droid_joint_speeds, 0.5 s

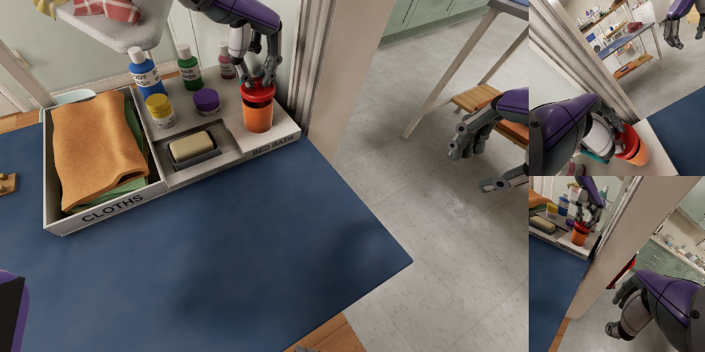R joints 113 87 -61 144 80 -71 39, 405 -228 122, 0 0 -100, 94 35 0, 34, tips 15 22 124, 21 71 126, 4 71 125, -12 72 122. L joints -25 136 65 108 101 -44 14, 541 70 128, -1 -1 -100, -66 75 -1, 9, tips 14 -33 124, 25 -58 125, 6 -57 125, -10 -43 55. Torso joints 267. Base. Head 8 56. Camera 198 10 356, 55 8 -83, 14 -99 0

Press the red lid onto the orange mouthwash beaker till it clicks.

[0.00, 0.00, 0.00, 0.00, 0.00, 0.00, 0.00, 0.65, 0.000, 0.000, 0.000, 0.000, 0.000, 0.000, 0.000, 0.000, 0.000, 0.000, 0.000, 0.000, 0.07, 0.00, 0.05, -0.04, 0.11, -0.09, -0.05, 1.00, 0.000, 0.000, 0.000, 0.000, 0.000, 0.000, 0.000, 0.000, 0.000, 0.000, 0.000, 0.000, 0.000, 0.000, 0.000, 0.000, 0.00, 0.00]
